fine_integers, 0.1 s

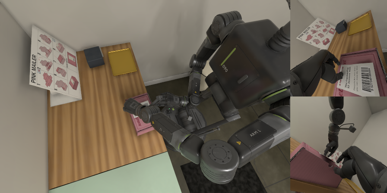R 363 -54 889, 82 -27 -51, 50 -11 86, 6, tips 15 31 124, 16 61 125, 6 44 74, -10 40 66, -21 39 60. L 507 -66 892, 7 -12 -99, -55 82 -14, 13, tips 12 -28 124, 15 -67 125, 6 -44 75, -10 -40 66, -22 -39 59. Base. Camera 561 226 1665, -17 -40 -90, -96 29 6
36339,-5383,88945,17390,13286,7041,617,1458,3143,12418,1552,6142,12549,646,4377,7370,-990,4011,6574,-2137,3916,5955,50652,-6565,89249,-9061,29692,-2126,1297,1160,-2756,12353,1511,-6721,12503,596,-4386,7459,-1000,-3999,6595,-2154,-3893,5950,0,0,0

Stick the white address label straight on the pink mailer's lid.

35533,-5645,87621,16670,14594,8133,617,1479,3106,12413,1599,6152,12545,637,4395,7330,-994,4068,6582,-2115,3919,5963,50635,-6374,88233,-8893,29633,-2092,1636,285,-2412,12378,1484,-6772,12507,582,-4377,7457,-1005,-4007,6646,-2110,-3918,6007,-4,-1,-1
